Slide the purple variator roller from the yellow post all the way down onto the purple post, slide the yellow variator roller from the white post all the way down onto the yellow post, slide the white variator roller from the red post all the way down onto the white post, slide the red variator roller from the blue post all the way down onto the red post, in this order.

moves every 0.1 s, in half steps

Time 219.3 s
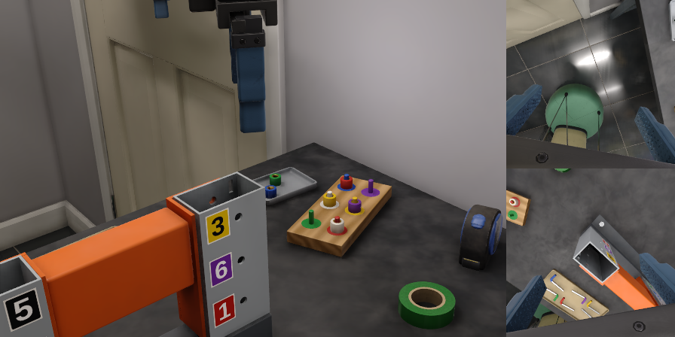C526 R495556391500600500508500400110e394431352 L459566525500600500508500400110e412554634

R496496502 L498498503
hold
R495494496
R492490491498502499500 L497496500
R487486483
R483484475500502497500e491516486
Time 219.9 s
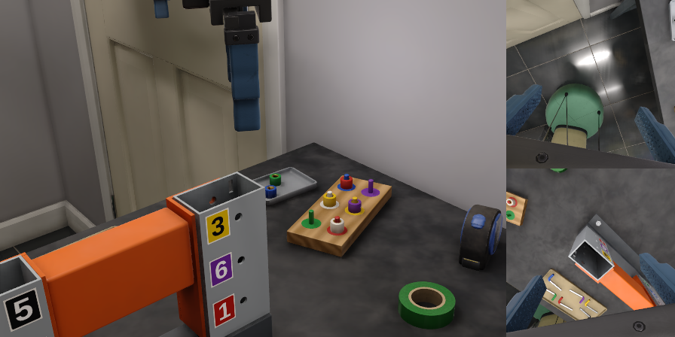C526 R493555388500600500507500400110e392431351 L459566525500600500508500400110e412554634

R478484469500504497500e481518479
R475482464498504496500e476520475
R470482460497504498500e473524473
R469482457497506498500e467524471
R466482455498506496500e463526470
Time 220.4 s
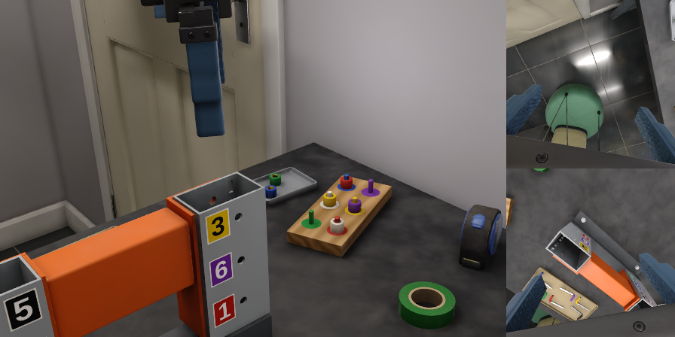C526 R487551377503600498503498400110e380435342 L459566525500600500508500400110e412554634

R462484457500506497500e456532465
R458486459501506496500e452536464
R458490459499506494500e452542464
R459492465499506494500e452546467
R460498470499506494500e455552470
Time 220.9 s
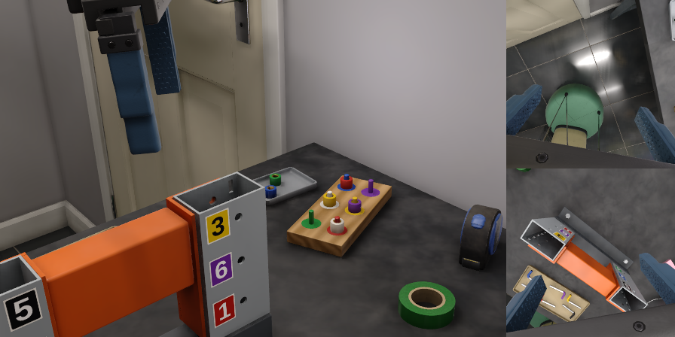C526 R477549367508600499497499400110e362446330 L459566525500600500508500400110e412554634

R462500477499504494500e457560471
R463504483501504496500e460566473
R466506489502504494500e462566477
R466508495500504493500e464566481
R470506503500504493500e474546488
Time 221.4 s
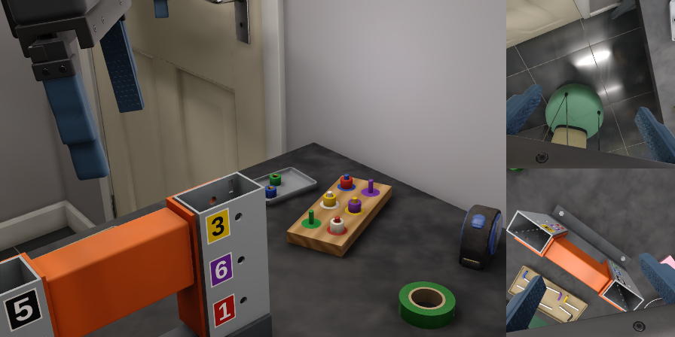C526 R470552364514599499494500400110e346467322 L459566525500600500508500400110e412554634

R474508511502504494500e488518496
R485508521502502494500e503478502
R456568522501500506500e492588491
R487506528502500491500e474686491
R501486526505502484500e471690499
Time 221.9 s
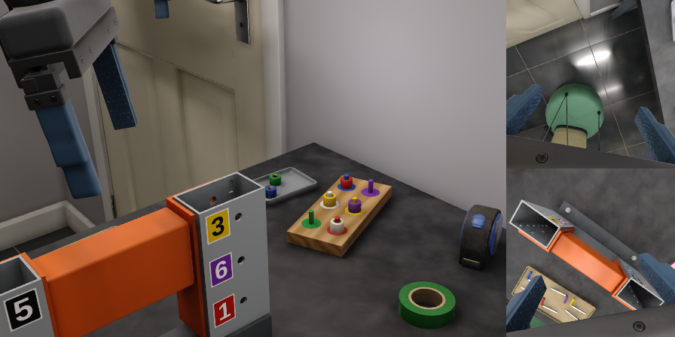C526 R468555370520598501493502400110e341490320 L460566526500600500508500400110e412554634

R502476524503502485500e491588506
R495504534502498491500e508536506 L496496502
R500498537500498493500e515530506
R502496534500500493500e514542508
R506494529503500492500
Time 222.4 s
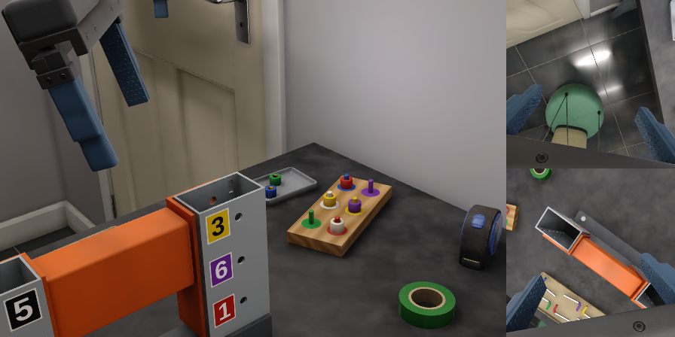C526 R469556378527596502493504400110e340505321 L459566526500600500508500400110e412554635

R505496524502500494500 L498498499
R501498518501500496500
R501496516501500496500
R499494512 L498496503
hold
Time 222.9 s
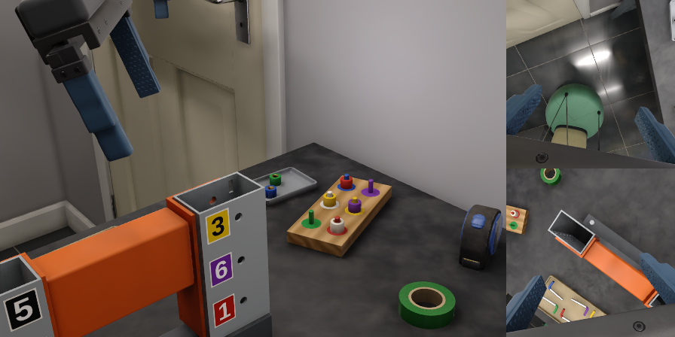C526 R471556382530595503493506400110e342509322 L459566525500600500508500400110e412554634

hold
hold
hold
R500498507
R510500517500502497490
R523502532500504497500
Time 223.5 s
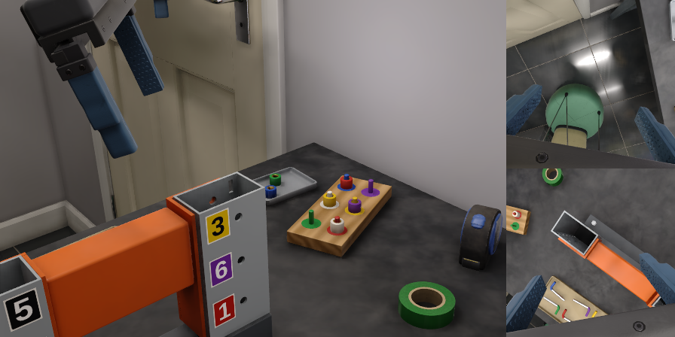C526 R472556384531595503493506400110e343513323 L459566525500600500508500400110e412554634

R534504545498506496479
R546508562498506496500
R557512577496508495489
R566516586496508495500
R567518587498510493488
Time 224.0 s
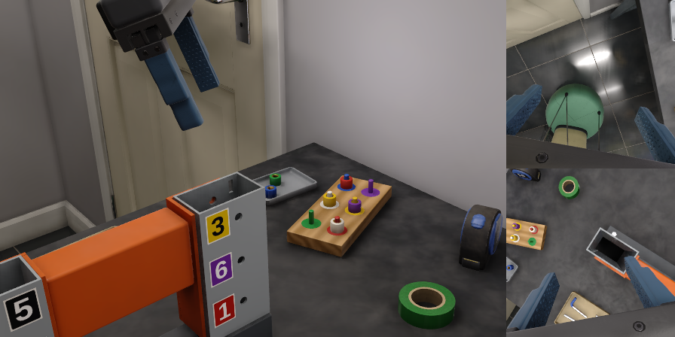C526 R486559400534594499487504401078e362537335 L460566525500600500508500400110e412554634

R566520586498510493500
R564522582498510493489
R562526581498510493500
R562532581496510492488
R562536578495508494500
